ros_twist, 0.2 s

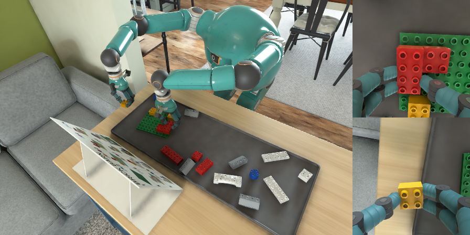R 654 -120 74, 1 0 -100, -41 91 0, 25, tips 0 -21 145, 12 20 146, -12 21 146. L 566 102 35, -1 4 -100, 43 -90 -4, 25, tips 0 18 144, 12 -24 146, -12 -23 146. Base. Camera 921 679 775, -39 -57 -72, -77 63 -8

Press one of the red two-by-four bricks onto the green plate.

right_twist: {linear: {x: 0.000, y: 0.000, z: 0.000}, angular: {x: 0.00, y: 0.00, z: 0.00}}
right_gripper: {position: 0.010}
right_thumb: {thumb_x: 0.000, thumb_y: 0.000, thumb_z: 0.000}
right_index: {index_x: 0.000, index_y: 0.000, index_z: 0.000}
right_middle: {middle_x: 0.000, middle_y: 0.000, middle_z: 0.000}
left_twist: {linear: {x: 0.000, y: 0.001, z: 0.033}, angular: {x: 0.00, y: 0.00, z: 0.00}}
left_gripper: {position: 0.011}
left_thumb: {thumb_x: 0.000, thumb_y: 0.107, thumb_z: 0.061}
left_index: {index_x: 0.000, index_y: -0.094, index_z: 0.035}
left_middle: {middle_x: 0.000, middle_y: -0.096, middle_z: 0.040}
cmd_vel: {linear: {x: 0.000, y: 0.000}, angular: {z: 0.00}}
